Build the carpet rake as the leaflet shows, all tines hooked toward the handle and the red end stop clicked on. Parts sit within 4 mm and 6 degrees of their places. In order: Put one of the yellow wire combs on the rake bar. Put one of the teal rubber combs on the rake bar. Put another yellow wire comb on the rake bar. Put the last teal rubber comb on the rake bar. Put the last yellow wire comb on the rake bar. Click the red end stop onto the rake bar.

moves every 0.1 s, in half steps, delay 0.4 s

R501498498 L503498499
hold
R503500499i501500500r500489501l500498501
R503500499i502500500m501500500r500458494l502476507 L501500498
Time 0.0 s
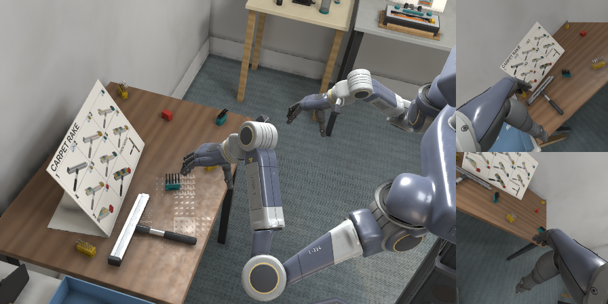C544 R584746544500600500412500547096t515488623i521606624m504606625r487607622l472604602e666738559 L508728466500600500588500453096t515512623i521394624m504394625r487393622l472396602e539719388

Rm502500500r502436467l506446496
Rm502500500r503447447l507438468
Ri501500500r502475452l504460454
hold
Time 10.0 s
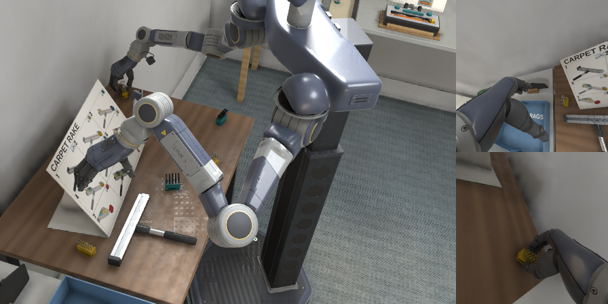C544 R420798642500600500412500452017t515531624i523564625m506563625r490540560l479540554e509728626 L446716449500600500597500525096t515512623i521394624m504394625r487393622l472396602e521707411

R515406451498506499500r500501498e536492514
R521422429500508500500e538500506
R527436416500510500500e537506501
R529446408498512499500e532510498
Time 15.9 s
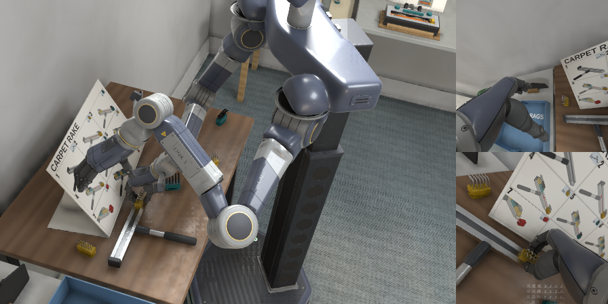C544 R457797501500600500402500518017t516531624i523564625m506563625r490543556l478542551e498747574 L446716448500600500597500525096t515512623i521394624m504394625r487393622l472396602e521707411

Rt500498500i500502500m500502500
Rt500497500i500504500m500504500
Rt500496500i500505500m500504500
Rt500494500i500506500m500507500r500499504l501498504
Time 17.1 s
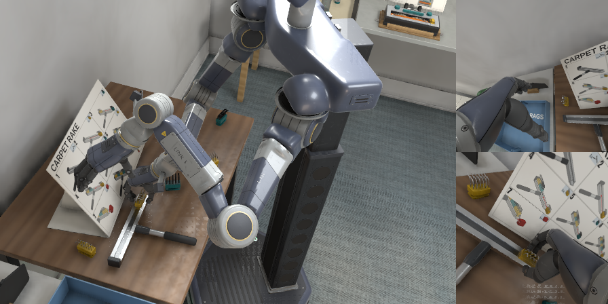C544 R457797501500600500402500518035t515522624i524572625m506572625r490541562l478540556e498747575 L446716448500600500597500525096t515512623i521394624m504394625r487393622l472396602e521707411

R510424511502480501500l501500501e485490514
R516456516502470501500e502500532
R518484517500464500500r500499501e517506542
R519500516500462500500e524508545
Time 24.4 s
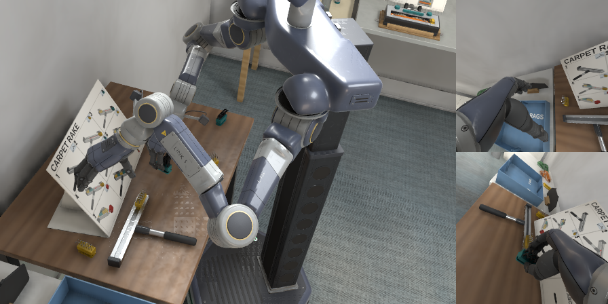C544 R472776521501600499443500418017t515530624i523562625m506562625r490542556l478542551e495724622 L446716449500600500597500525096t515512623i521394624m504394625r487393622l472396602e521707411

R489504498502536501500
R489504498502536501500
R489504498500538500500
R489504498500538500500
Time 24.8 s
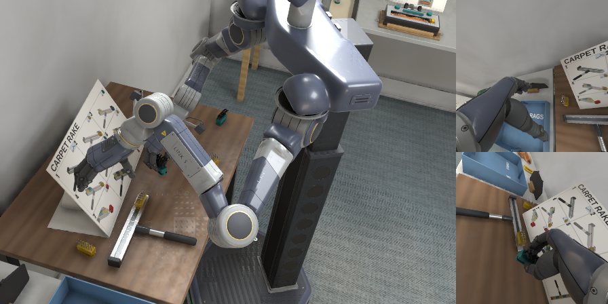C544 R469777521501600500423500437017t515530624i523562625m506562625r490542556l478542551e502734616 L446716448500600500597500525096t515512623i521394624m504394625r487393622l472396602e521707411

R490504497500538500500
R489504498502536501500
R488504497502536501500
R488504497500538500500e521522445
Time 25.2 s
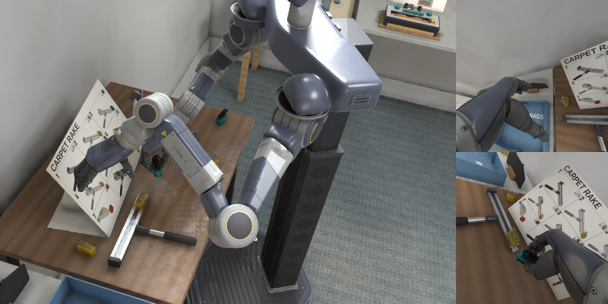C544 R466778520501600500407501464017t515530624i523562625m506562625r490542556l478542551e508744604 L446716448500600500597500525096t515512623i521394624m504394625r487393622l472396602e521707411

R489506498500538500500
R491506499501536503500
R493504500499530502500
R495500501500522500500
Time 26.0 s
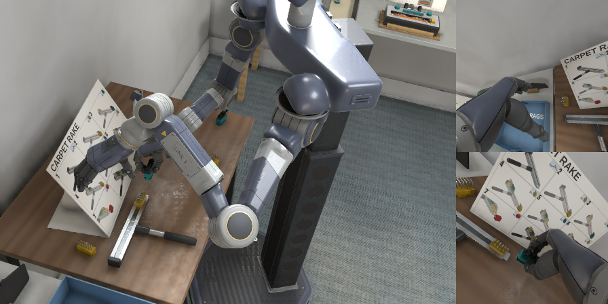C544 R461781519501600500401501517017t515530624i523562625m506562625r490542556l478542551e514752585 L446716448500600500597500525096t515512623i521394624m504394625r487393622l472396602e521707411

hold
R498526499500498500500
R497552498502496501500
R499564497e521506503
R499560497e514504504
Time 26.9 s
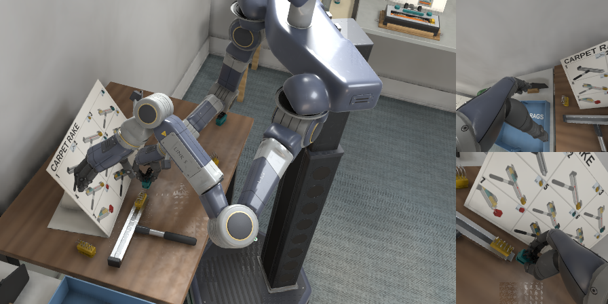C544 R460792518500600501402500518017t515530624i523562625m506562625r490542556l478542551e517753585 L446716448500600500597500525096t515512623i521394624m504394625r487393622l472396602e521707411

R496498472
R494498466
R493500461
R492500458
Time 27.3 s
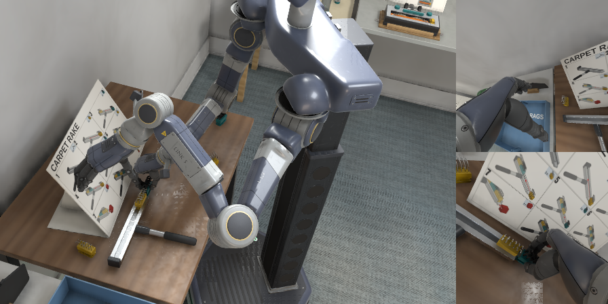C544 R459797515500600501402500518017t515530624i523562625m506562625r490542556l478542551e516753584 L446716448500600500597500525096t515512623i521394624m504394625r487393622l472396602e521707411

R494498459
R494498464
R496498479
R501498494497498501500
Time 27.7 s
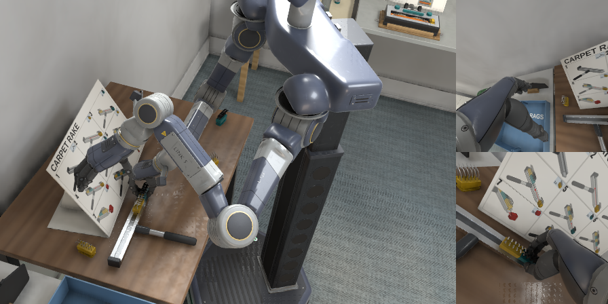C544 R457797507500600501402500518017t515530624i523562625m506562625r490542556l478542551e506750579 L446716448500600500597500525096t515512623i521394624m504394625r487393622l472396602e521707411

hold
R502500504
R501500503
Lr500502500
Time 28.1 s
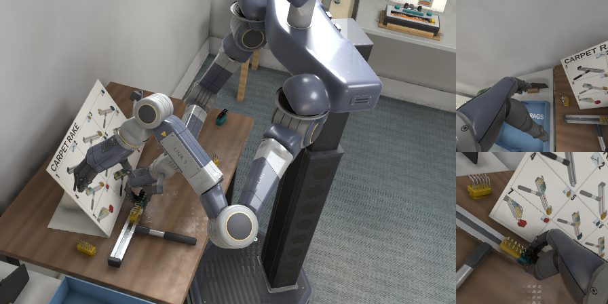C544 R456797501500600501402500518017t515530624i523562625m506562625r490542556l478542551e499748573 L446716448500600500597500525096t515512623i521394624m504394625r487393622l472396602e521707411

Li501500500m501500500r500520501l501508504
Li502500500r501552487l503537506
Lm502500500r502563458l507561486
Li502500500r502544447l507556457
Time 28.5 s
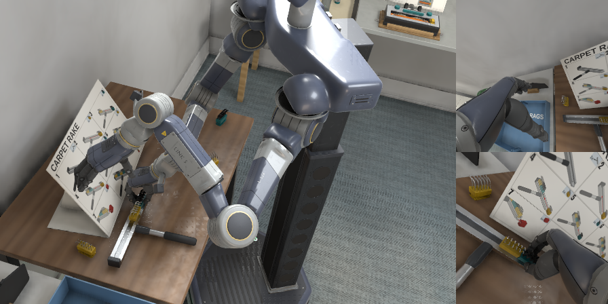C544 R456797501500600500402500518017t515530624i523562625m506562625r490542556l478542551e500748573 L446716448500600500597500525096t515512623i521394624m504394625r487393622l472396602e521707411

Lr502516459l505528452
Lr501502485l501504470
Lr500500498l500499493
Rt501510497i500496499m500494498r500501500 Lr500500498l500500498
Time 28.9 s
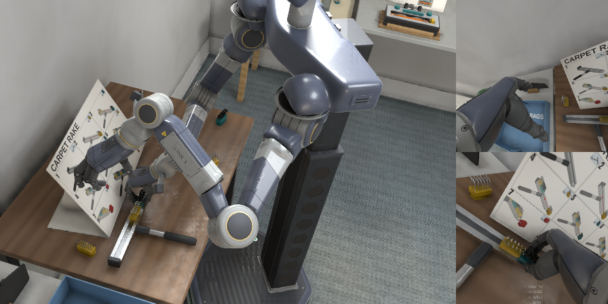C544 R456797501500600500402500518017t515530624i523562625m506562625r490542556l478542551e500748573 L446716448500600500597500525096t515512623i523395624m506394625r489459585l478457591e521707411

Rt500504499i500499499m500498499 Lr500499497l500500498
Rt500499500i500501500m500501500r500499500 Ll500500498
Rt500498500i500502500m500502500r500499500 Lr500500498
Rt500497500i500503500m500503500
Rt500496500i500504500m500504500
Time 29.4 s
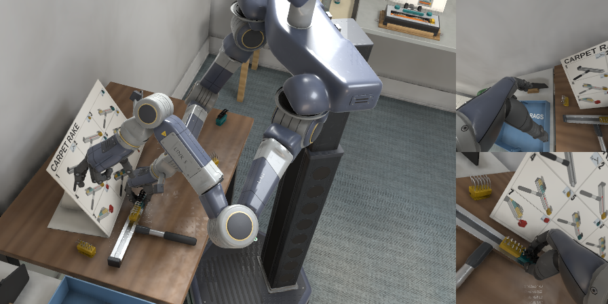C544 R456797501500600500402500518017t515530624i524562625m506562625r490542556l478542551e500748574 L446716448500600500597500525096t515512623i524395624m506394625r490460570l479461562e521707411

Rt500493500i500507500m500509500r500500503l500499501
Rt500495500i500506500m500507500r500499504l501498505
Rr500499507l500499504
Ri500502500l500499503
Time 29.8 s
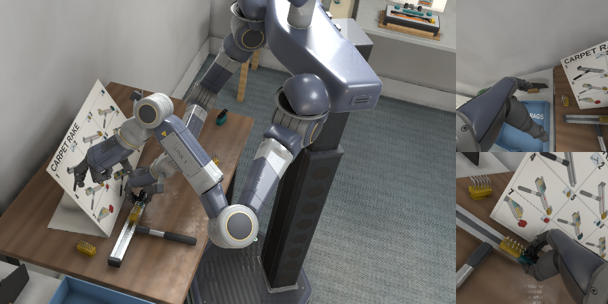C544 R456797501500600500402500518023t515527624i524565625m506564625r490542556l478542551e500748574 L446716448500600500597500525096t515512623i524395624m506394625r490460566l479461560e521707411

R501494503t500497500i500504500m500504500r500500504l500500502 L501502503500502500500t500496501i500507501m500504500
R502468501 L492526505500508500500t500488501i500515501m500512500
R501436503m500503500r500500502 L483556509500516500500t500489501i500514501m500512500
R501412505l500500502e473486495 L478578510500522500500t500487500i500510500m500512500
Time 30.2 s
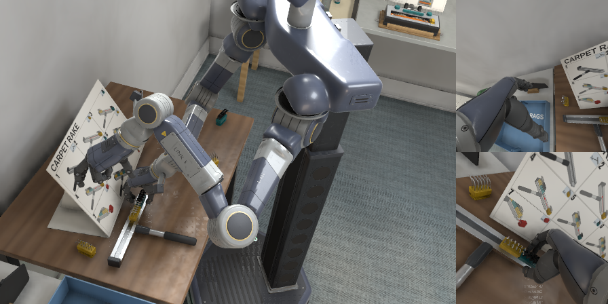C544 R456797501500600500402500518036t515521624i524572625m506572625r491540563l478540555e500748574 L446716448500600500597500525096t515512623i524395624m506394625r490460566l479461560e521707411

R499402513e468482499 L472588511499526502500t500495500i500504500m500505500
R497406533503494499500r500500501 L469594512499528502500t500495500m500505500
R492416556503488499500l501499502 L471594513499528502500t500495500i500502500m500502500e519538516
R490430575500486500500l501499501 L471594513500528500500t500491500i500504500m500504500r500500498l500499498e512532514
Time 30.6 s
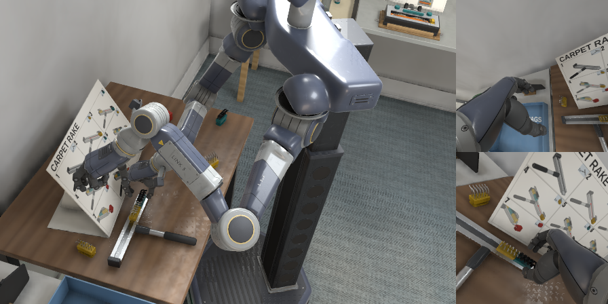C544 R456785501500600500402500518042t514519624i524575625m506576625r491541565l478540557e497747573 L442727449501600500599499514077t515500624i524410626m506406625r490460566l479461560e524714413

R487442588500484500500 L471594513500528500500t500498500i500501500m500501500r500500499l500499500e506528517
R485448591500484500500 L471594513499528502500t500502500i500499500r500500501l500500501e501526522
R485448591500484500500 L469594512501528503500r500500501l500500501e495520520
R487450592500484500500 L471594510501528503500i500498500
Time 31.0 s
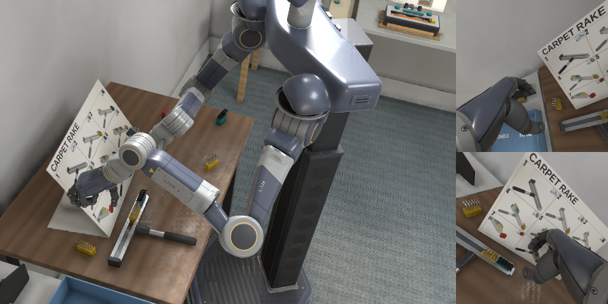C544 R454767512500600500401500511042t515519624i524575625m506576625r491541566l479539560e496746580 L435748452501600500600499493066t515493624i524413626m506411625r490460566l479461559e527722416

R487450592501484498500e523494551 L473590510499526502500
R485448591501482498500e516488551 L478574510500522500500
R485448591502482501500e512484549 L483554509502516501500
R487448592502484501500e511482548 L491526504
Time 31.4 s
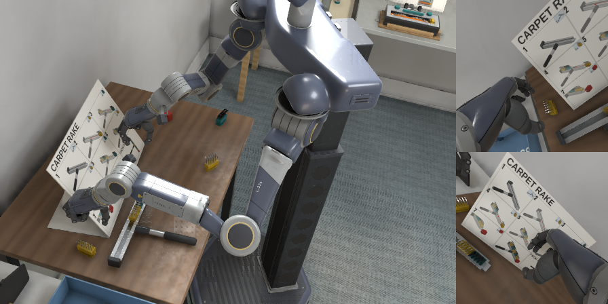C544 R451757529500600500400500500042t515519624i524575625m506576625r491540566l479539559e502747590 L429766454501600500597500474067t515494624i524412626m506412625r490460566l479461560e527725420

R488448591500484500500e506478548 L499506502499502502500
R486448590500484500500
R488450586500484500500
R489458573500486500500
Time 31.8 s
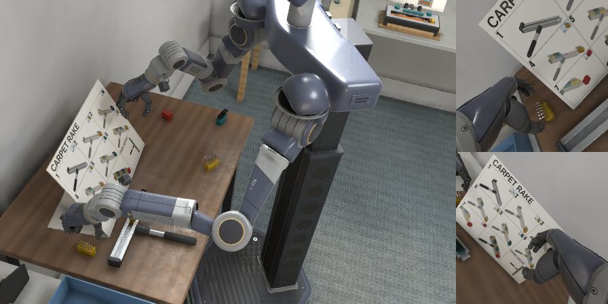C544 R448746548500600500401500487042t515519624i524575625m506576625r491540566l479539559e507745601 L425781456501600500592500460068t515494624i524412626m506411625r490460566l478461560e523728424

R492468553500490500500
R497482528
R502494508500498500500
hold
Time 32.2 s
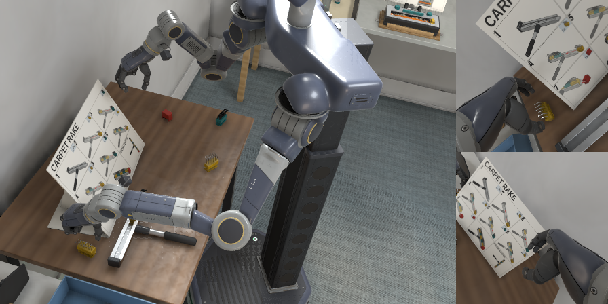C544 R445735568500600500403500475042t515519624i524575625m506576625r491540566l479539559e508740611 L425781456500600500592500460068t515494624i524412626m506411625r490460566l478461560e523728424

hold
hold
hold
hold
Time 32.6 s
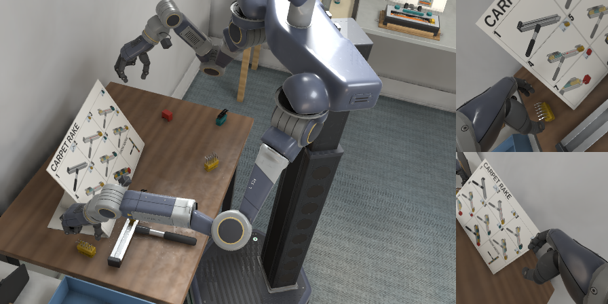C544 R444732573500600500404500471042t515519624i524575625m506576625r491540566l479539559e508738615 L424781456500600500592500460068t515494624i524412626m506411625r490460566l478461560e523728424

L504498500
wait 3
L500526496
L500552493
L500562496
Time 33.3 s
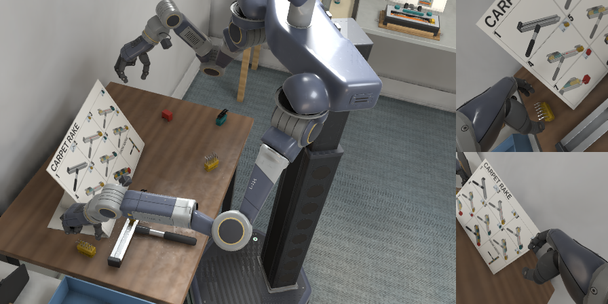C544 R444732573500600500404500471042t515519624i524575625m506576625r491540566l479539559e508738615 L425781456500600500592500460068t515494624i524412626m506411625r490460566l478461560e523728424

L501560498t500495500i500503500m500504500
L503552499t500488500i500511500m500512500
L502538501t500488500i500511500
L502520501t500489500i500511500m500512500
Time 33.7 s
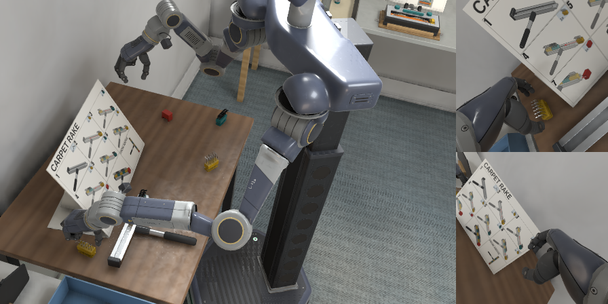C544 R444732573500600500404500471042t515519624i524575625m506576625r491540566l479539559e508738615 L424789455500600500592500460068t515494624i524412626m506411625r490460566l478461560e523729426

Lt500499500i500501500m500501500
L503500499t500494499i500501499m500502499r500500498l501500499
Lt501488498i499503499m500504498r500500497l501500497
Lt501486498i499505499m500506498
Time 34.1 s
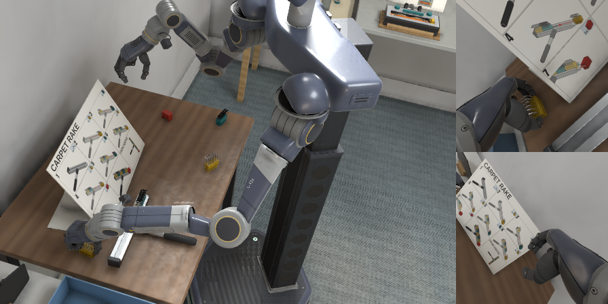C544 R444732573500600500404500471042t515519624i524575625m506576625r491540566l479539559e508738615 L424799454500600500592500460048t515485624i524421626m506422625r490460566l478461560e523732430

Lt501486498i499508499m500508498r500500497
Lr500500497l500500498
Lm500508499l500500498
L503494499r500500497l500500498
L503466499r500500497l501499498e499488486
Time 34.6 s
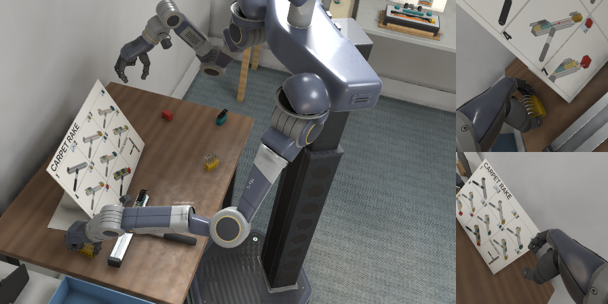C544 R444732573500600500404500471042t515519624i524575625m506576625r491540566l479539559e508738615 L424799454500600500592500460046t515483624i523422625m506422625r490460563l479460557e523732430

L503432499e501480475
L508406498501498498500r500499497l500499498e504478470
L516398496501494498500e512480468
L542416488500482500500e539496470
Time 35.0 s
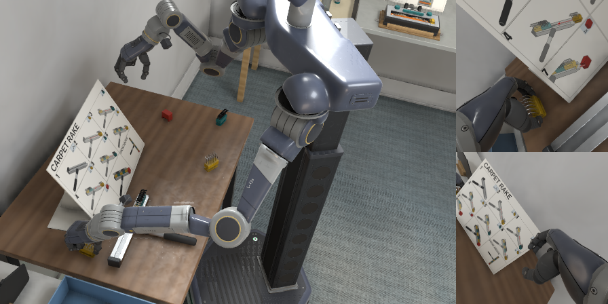C544 R444732573500600500404500471042t515519624i524575625m506576625r491540566l479539559e508738615 L424798454500600500592500460045t515483624i523422625m506423625r490460560l479460555e523732430

L572446480500470500500r499499499l500499498e568518480
L589476476501464498500e586536496
L594496475501462498500e592544513
L594506475500462500500t500486498r500498499e593548528
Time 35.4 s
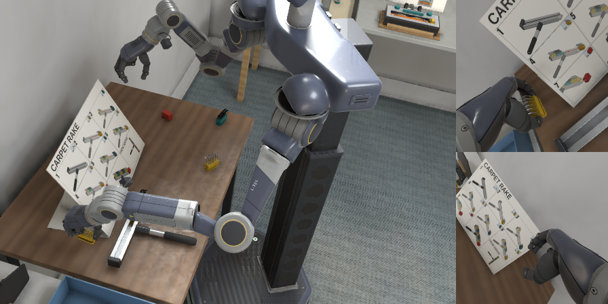C544 R444732573500600500404500471042t515519624i524575625m506576625r491540566l479539559e508738615 L427779454500600500593500464045t515483624i523422625m506423625r490459557l479459552e525728424

L592508478500462500500e592546541
L586508484501462498500
L580506492499462497500
L568506503499462497500
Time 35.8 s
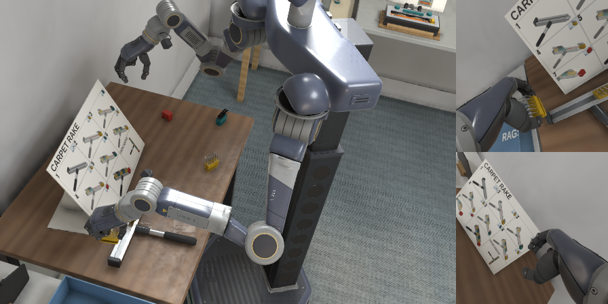C544 R444732573500600500404500471042t515519624i524575625m506576625r491540566l479539559e508738615 L445774448500600500599500490045t515483624i523422625m506423625r490459556l478458551e543735422

L556504515499462497500
L541504529499462497500
L527504544501462498500
L512504561500464500500
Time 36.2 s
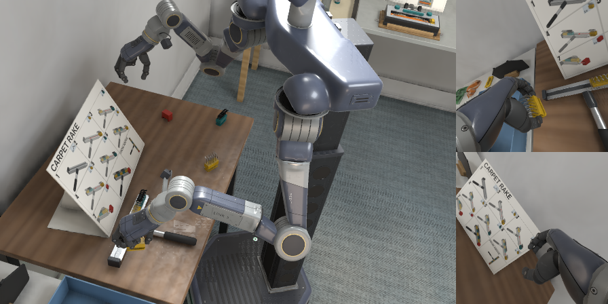C544 R444732573500600500404500471042t515519624i524575625m506576625r491540566l479539559e508738615 L463775445500600500598500519045t515483624i523423625m506423625r490457556l478458551e562745434

L498500569500464500500
L491500562500472500500
L492504549499482497500
L493504540499486497500
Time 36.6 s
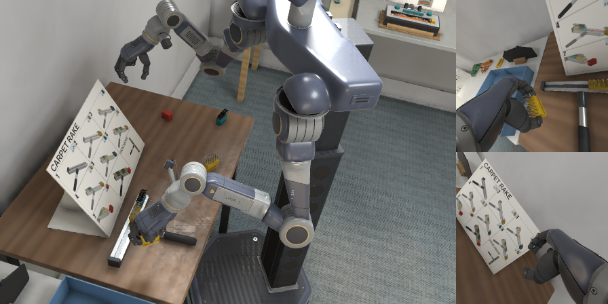C544 R444732573500600500404500471042t515519624i524575625m506576625r491540566l479539559e508738615 L470776454500600500587500549045t515483624i523423625m506423625r490457556l478458551e566752452

L492502542500486500500
L487498541499486502500
L477500561500480500500
L468500585500472500500
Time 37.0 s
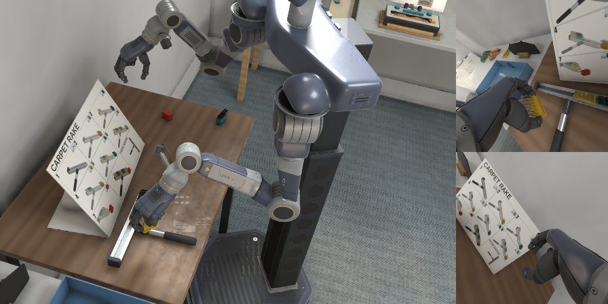C544 R444732573500600500404500471042t515519624i524575625m506576625r491540566l479539559e508738615 L468776465501600501578499562045t515483624i523423625m506423625r490457556l478458551e562755473

L466500603500466500500e458454601
L475500608500464500500e461454581
L488504607499464502500
L501506603499462502500
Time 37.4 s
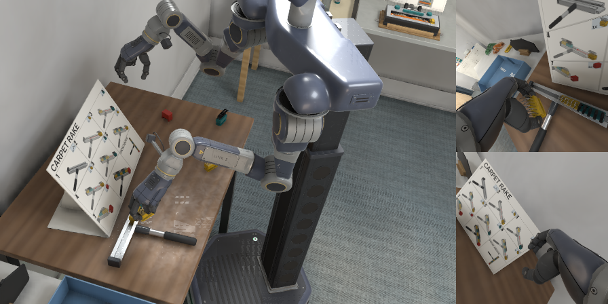C544 R444732573500600500404500471042t515519624i524575625m506576625r491540566l479539559e508738615 L464776477501600501569499572045t515483624i523423625m506423625r490457556l478458551e558751495

L516510598500462500500
L527512595500464500500
L529512576500470500500
L525508555502478501500
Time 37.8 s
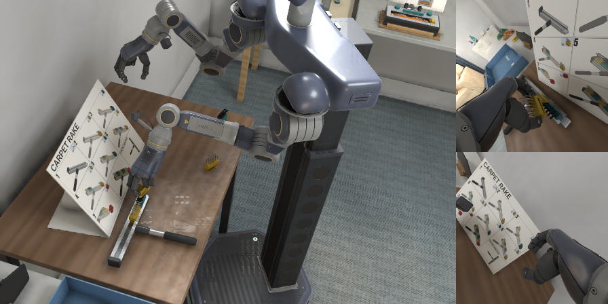C544 R444732573500600500404500471042t515519624i524575625m506576625r491540566l479539559e508738615 L459777501501600500547499588045t515483624i523423625m506423625r490457556l478458551e550741514

L518504529502486501500
L512502512
L505500503501498498500e494502499
hold
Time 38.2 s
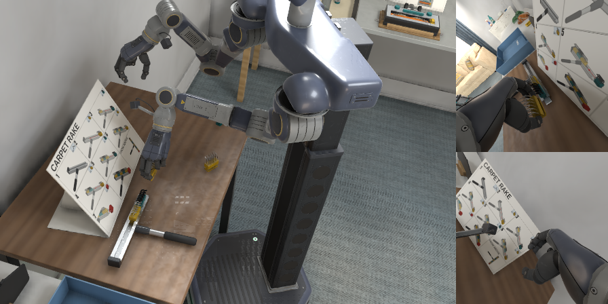C544 R444732573500600500404500471042t515519624i524575625m506576625r491540566l479539559e508738615 L464780521500600500523500597045t515483624i523423625m506423625r490457556l478458551e547731525

L501500498
hold
hold
hold
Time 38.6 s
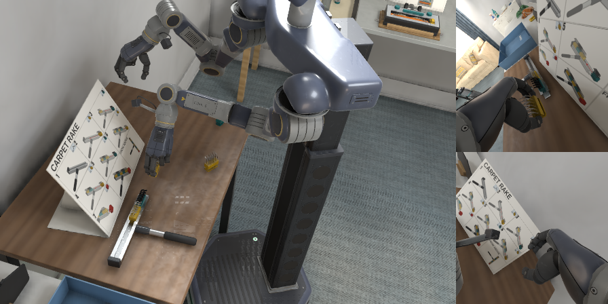C544 R444732573500600500404500471042t515519624i524575625m506576625r491540566l479539559e508738615 L466780523501600500520500598045t515483624i523423625m506423625r490457556l478458551e547731526

hold
hold
L504500498
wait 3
L488526500499500502500
L476554502499502502500
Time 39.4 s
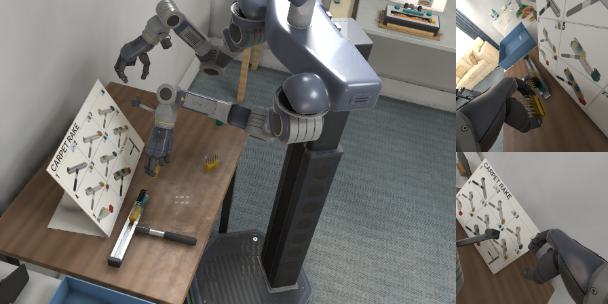C544 R444732573500600500404500471042t515519624i524575625m506576625r491540566l479539559e508738615 L466780523501600501520499598045t515483624i523423625m506423625r490457556l478458551e546731525

L480568502
L488564500501502503500
L496544491
L500522481
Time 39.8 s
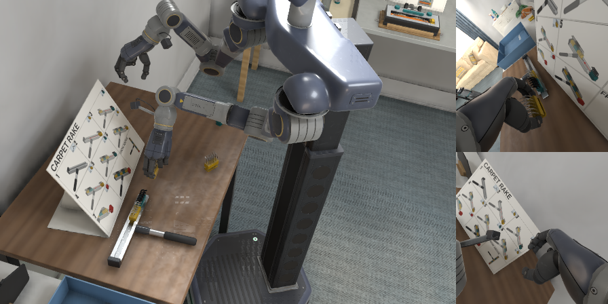C544 R444732573500600500404500471042t515519624i524575625m506576625r491540566l479539559e508738615 L464784523500600500520500598045t515483624i523423625m506423625r490457556l478458551e545731525

L498508476t502486498i500506500
L496500472
L497498470
L498498468
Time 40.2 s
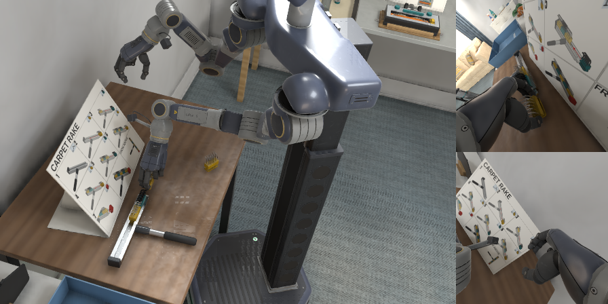C544 R444732573500600500404500471042t515519624i524575625m506576625r491540566l479539559e508738615 L461797521499600500521500598045t515483624i523423625m506423625r490457556l478458551e541733522

L496500467
L494500464
L493498456
L495500450
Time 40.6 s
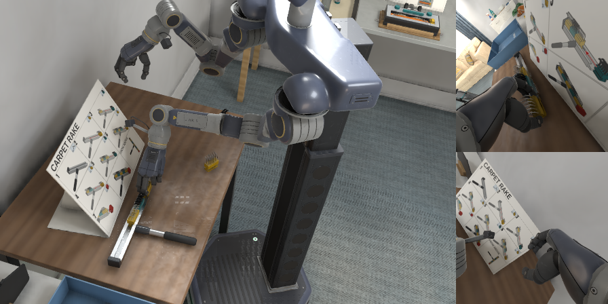C544 R444732573500600500404500471042t515519624i524575625m506576625r491540566l479539559e508738615 L460797515499600500521500598045t516483624i524422626m506423625r490457556l478458551e542735521

L493500449e495512481
L494498455t500485498e494510483
L498498473e496506491
L501500491500500500500
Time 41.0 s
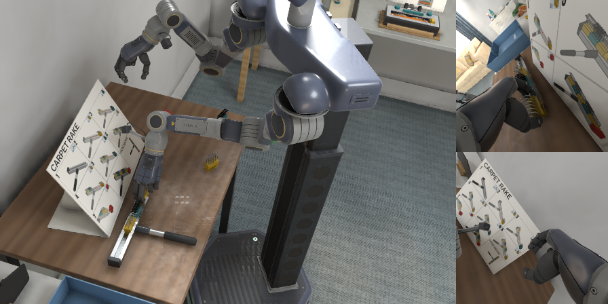C544 R444732573500600500404500471042t515519624i524575625m506576625r491540566l479539559e508738615 L458797508499600500521500598045t516483624i524422626m506423625r490457556l478458551e542736519

hold
hold
hold
hold
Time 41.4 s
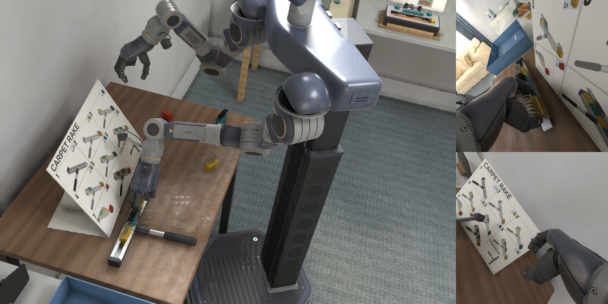C544 R444732573500600500404500471042t515519624i524575625m506576625r491540566l479539559e508738615 L457797500499600500521500598045t516483624i524422626m506423625r490457556l478458551e541738516

Rt500491500i500509500m500508500 Lt500493499i500503500m500504499
Rt500487500i500513500m500513500 Lt500499500i500500501m500501500
Lt500502500i500498500m500498500
Ri500506500 Lt500503500i500497500m500497500
Lm500497500
hold
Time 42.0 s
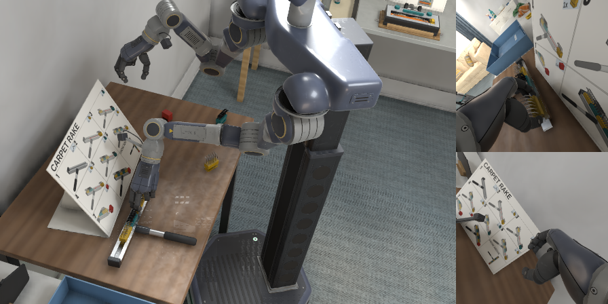C544 R444732573500600500404500471045t514517624i524577625m506577625r491540566l479539559e508738615 L457797500499600500521500598045t516483624i524422626m506423625r490457556l478458551e541738516

Lt500501500
hold
L502480497t500504500i500497500m500497500r500501504l500501503
L502446497
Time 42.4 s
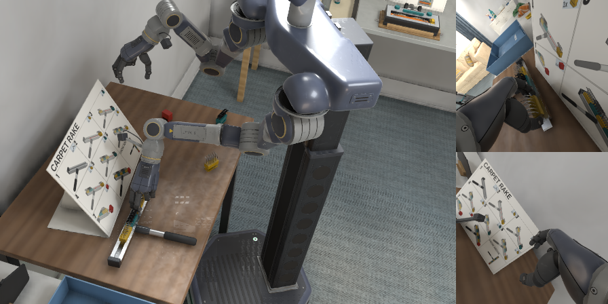C544 R444732573500600500404500471068t514506624i524588625m506588625r491540566l479539559e508738615 L457797501499600500521500598052t516486624i524419626m506419625r490457556l478458551e541738516

L505418496500502500500r500502507l501502506
L510402487500506500500t499501500i500500499l500501504
L520410463500514500500r500500504l500500503
L533432436500526500500r500500502l500500502e536528475
R502498497 L544458415500534500500r500500502e549546450
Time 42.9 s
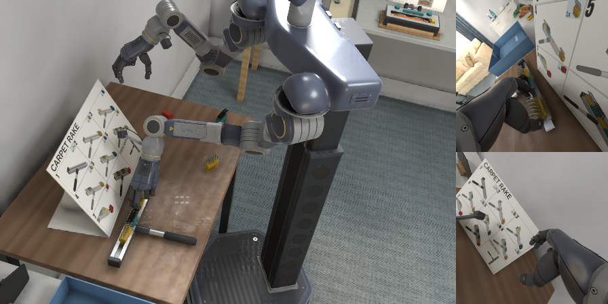C544 R444732573500600500404500471068t514506624i524588625m506588625r491540566l479539559e508738615 L457792500499600500521500598057t516489624i524417626m506417625r490458559l478459553e542737517

L549476406500538500500e552550433
L549484406500538500500r500500502l500500501e548548419
L548486408500538500500r500501501e546546404
L543488416498534499500e538540397
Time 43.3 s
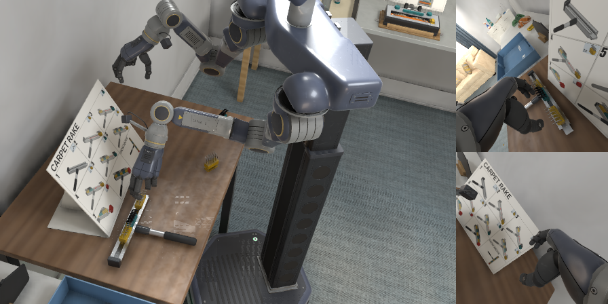C544 R444732573500600500404500471068t514506624i524588625m506588625r491540566l479539559e508738615 L461774493499600500532500595058t515490624i524417625m506417625r490459564l478460557e547739517

L535490430498528499500e532528400
L522492455500518500500l501501501e521516426
L511494481
hold
